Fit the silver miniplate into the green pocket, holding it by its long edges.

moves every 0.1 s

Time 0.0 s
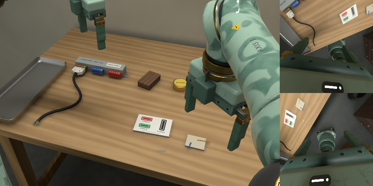C539 R530604349499600500554501416110e527555276 L463603434500600500553500415110e394571441

L500499500500500500491
R500499498 L503503497500502500500
R500498496 L509509492500505500490
R501498495 L516515486500506500500
R502498495 L522521482500507500491
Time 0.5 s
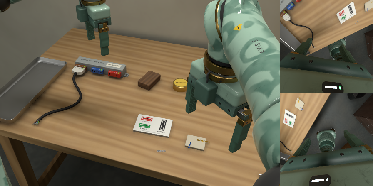C539 R530603347499600500554501416110e528555275 L468608429500600500547500411083e398573441

R502499495 L526526479500507500500
R501498495 L528530477500507500492
R501498495 L529532476500507499500
R501498494 L529533476500507499491
R501499494 L529534476500506499500
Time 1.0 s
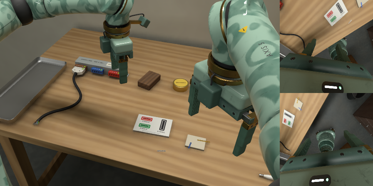C539 R531603345499600500554501416110e528554272 L482623418499600500535500406066e414581439

R502499495 L529534477500506499491e531525490
R502498495 L528534477500507499500e530527488
R501498495 L527535478500507499491
R501498495 L527537478501507499500
R501498495 L526537478500507500491
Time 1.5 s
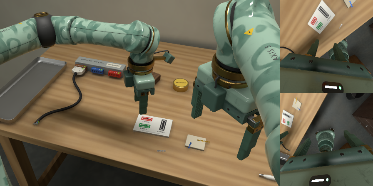C539 R532602342499600500554501416110e528554270 L497642406500600500523500403048e430594432

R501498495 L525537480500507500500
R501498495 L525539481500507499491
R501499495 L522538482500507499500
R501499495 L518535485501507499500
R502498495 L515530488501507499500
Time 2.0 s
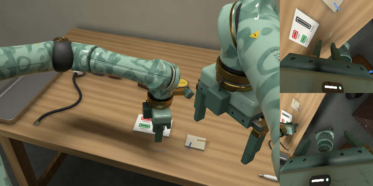C539 R533601340499600500554501416110e528554267 L510664395499600500509500400030e442607421

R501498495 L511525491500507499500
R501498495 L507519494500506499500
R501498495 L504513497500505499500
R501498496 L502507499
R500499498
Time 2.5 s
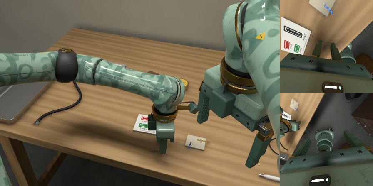C539 R534601337499600500554501416110e528553265 L513672393500600500501500400030e445613416

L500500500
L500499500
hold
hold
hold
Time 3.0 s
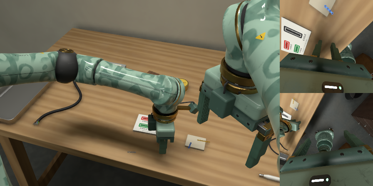C539 R534601337499600500554501416110e528553265 L514672393500600500501500400030e445613416

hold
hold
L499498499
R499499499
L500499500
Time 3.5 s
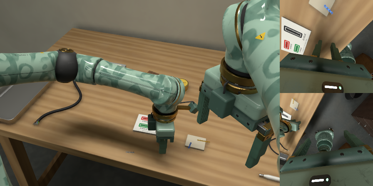C539 R534601337499600500554501416110e528553265 L514672393500600500501500400030e445613416

R499499500
hold
L494500499500501500500
L487500499500502500500
L478501499500502500500
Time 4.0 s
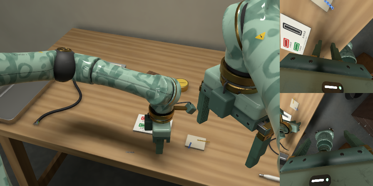C539 R534601337499600500554501416110e528553265 L510672392500600500499500400030e443613417

L471502499500503500500
L468502499500503500500
L467502498500502500500
L471501498500502501500e479505512
L476501498500503501500
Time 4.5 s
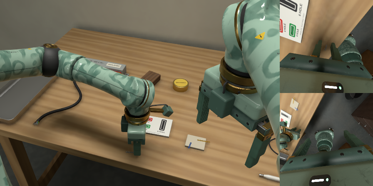C539 R534601337499600500554501416110e528553265 L494673392501600500494500400030e431615426

L482501499
L487501499500502501500
L493500499
L497499499
L499499500
hold
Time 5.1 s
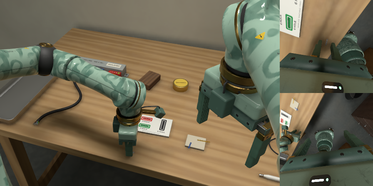C539 R534601337499600500554501416110e528553265 L489673392500600500492500400030e427615428

hold
L500499500500500500481
L500501499
L500503499
L500503499500499499500
L500503499
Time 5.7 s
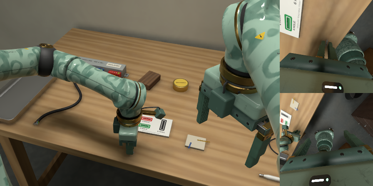C539 R534601337499600500554501416110e528553265 L490674391500600500492500400011e427616428

L500503500
L499503500
L499502500
L499502500
L500502500
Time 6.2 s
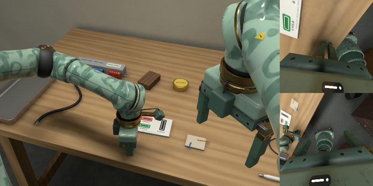C539 R534601337499600500554501416110e528553265 L489676391500600500493500400011e426617428

L500503499
L500500500
hold
hold
hold
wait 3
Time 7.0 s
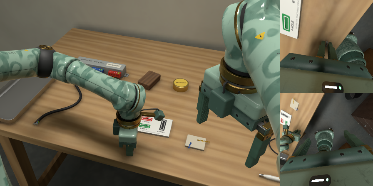C539 R534601337499600500554501416110e528553265 L489676392500600500492500400011e426617428

L501500502500504500500
L501500506500509501500
L501500508500513501500
L501500509500514500500
L502501508500514500500
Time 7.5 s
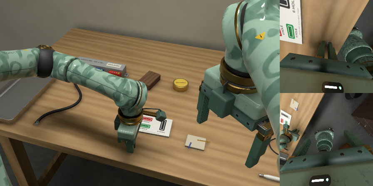C539 R534601337499600500554501416110e528553265 L490676395500600500473500404011e426617428

L502501506500514500500
L501501503500510500500
L499501498
L498500494500506500500
L496500491500512500500
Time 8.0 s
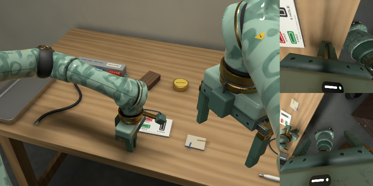C539 R534601337499600500554501416110e528553265 L490676395500600500457500410011e425617428

L495500491500515500500
L495500492500516500500
L494500492500516500500
L493501493500516500500
L493501493500516500500
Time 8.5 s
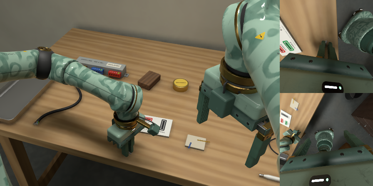C539 R534601337499600500554501416110e528553265 L487676391500600500432501427011e425618428

L493501494499516500500
L492501494499517501500
L492501495500516501500
L492501495500516500500
L491500495500516500500
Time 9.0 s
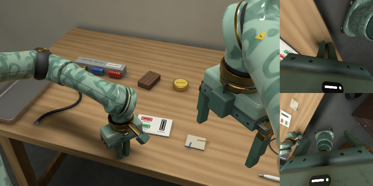C539 R534601337499600500554501416110e528553265 L484676388500600500414500448011e423619428

L493501496500511501500
hold
L499501499500501500500
hold
hold
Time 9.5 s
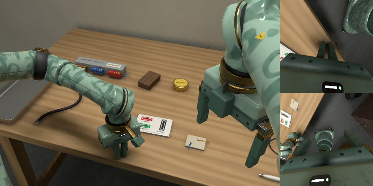C539 R534601337499600500554501416110e528553265 L482676387500600500409500458011e422620428

hold
L497501499500504501500
L494500497500511501500
L492500497500516500500
L491501497499517500500
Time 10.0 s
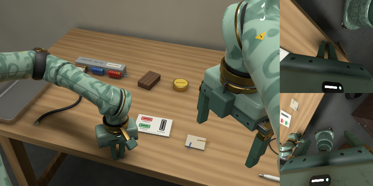C539 R534601337499600500554501416110e528553265 L481676387500600500404500471011e421620429

L490501498500517500500
L490500498500517501500
L490500499500517501500
L490500501500517500500
L490500501500517500500
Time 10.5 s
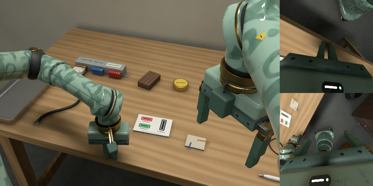C539 R534601337499600500554501416110e528553265 L475676386500600500400500506011e417620430

L490500501500516501500
L491500502500516501500
L491501503500516500500
L493501502500512500500
hold
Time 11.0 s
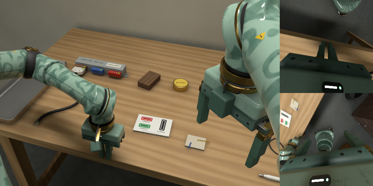C539 R534601337499600500554501416110e528553265 L471676387500600500405500531011e413621431

hold
hold
hold
hold
hold
